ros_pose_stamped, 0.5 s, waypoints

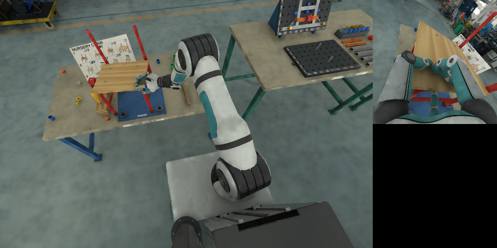R 706 320 312, 39 87 -29, 78 -48 -39, 43, tips 0 -21 140, 5 -6 133, 10 5 135, -35 44 146, -16 -2 139. Base. Head -12 62. Camera 9 176 1033, 46 -10 -88, -21 -98 0
pose: {position: {x: 0.7064, y: 0.3199, z: 0.3115}, orientation: {x: -0.750, y: -0.284, z: -0.423, w: 0.422}}
gripper: {position: 0.0426}
thumb: {thumb_x: 0.0000, thumb_y: -0.0211, thumb_z: 0.1401}
index: {index_x: 0.0053, index_y: -0.0061, index_z: 0.1333}
middle: {middle_x: 0.0097, middle_y: 0.0048, middle_z: 0.1355}
ring: {ring_x: -0.0346, ring_y: 0.0439, ring_z: 0.1465}
little: {little_x: -0.0162, little_y: -0.0024, little_z: 0.1389}
base: {forward: 0.0000, left: 0.0000, turn_left: 0.000}
head: {pan: -0.210, tilt: 1.082}

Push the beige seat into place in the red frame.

pose: {position: {x: 0.7166, y: 0.3058, z: 0.3150}, orientation: {x: -0.745, y: -0.304, z: -0.412, w: 0.427}}
gripper: {position: 0.0277}
thumb: {thumb_x: 0.0000, thumb_y: -0.0133, thumb_z: 0.1358}
index: {index_x: 0.0056, index_y: -0.0017, index_z: 0.1332}
middle: {middle_x: 0.0019, middle_y: 0.0036, middle_z: 0.1321}
ring: {ring_x: -0.0090, ring_y: 0.0127, ring_z: 0.1343}
little: {little_x: -0.0028, little_y: -0.0012, little_z: 0.1315}
base: {forward: -0.0001, left: -0.0001, turn_left: 0.000}
head: {pan: -0.208, tilt: 1.082}
